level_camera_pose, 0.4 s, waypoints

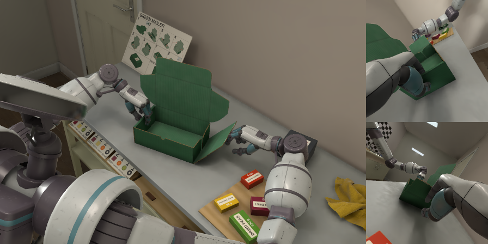R 216 970 1043, -54 76 36, -63 -65 43, 11, tips 21 35 153, 24 78 155, 8 54 92. L -150 1000 1226, 26 96 -9, -87 27 41, 0, tips 22 -49 150, 24 -74 153, 9 -57 78. Base. Camera 1059, 1 63 77, 100 -2 0
R554743511446576536437435543011t500500500i500500500m500500500 L463750556526596491413527541000t500500500i500500500m500500500 B500500500

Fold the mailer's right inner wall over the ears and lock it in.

R538735518446576536437435543011i499502500 L462757557524596489412526540000t500497500i501508497m500501501
